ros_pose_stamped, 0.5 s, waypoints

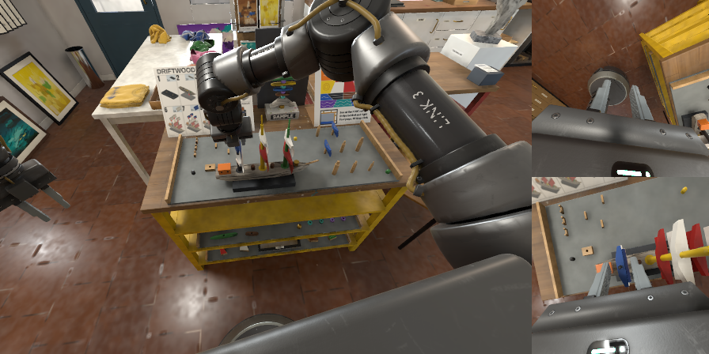R 654 -60 1011, 47 -10 -88, -13 -99 5, 35. L 526 423 1001, -11 -9 -99, 67 -74 -1, 35. Base. Camera 125 -20 1455, 62 -16 -76, -26 -97 0
right_pose: {position: {x: 0.6539, y: -0.0596, z: 1.0111}, orientation: {x: 0.967, y: -0.057, z: 0.245, w: 0.040}}
right_gripper: {position: 0.0351}
left_pose: {position: {x: 0.5255, y: 0.4228, z: 1.0012}, orientation: {x: 0.931, y: 0.357, z: -0.067, w: 0.023}}
left_gripper: {position: 0.0349}
base: {forward: 0.0000, left: 0.0000, turn_left: 0.000}

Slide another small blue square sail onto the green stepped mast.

right_pose: {position: {x: 0.6321, y: -0.0583, z: 1.0653}, orientation: {x: 0.967, y: -0.057, z: 0.244, w: 0.039}}
left_pose: {position: {x: 0.5256, y: 0.4229, z: 1.0011}, orientation: {x: 0.931, y: 0.357, z: -0.067, w: 0.023}}
base: {forward: -0.0002, left: 0.0000, turn_left: 0.001}
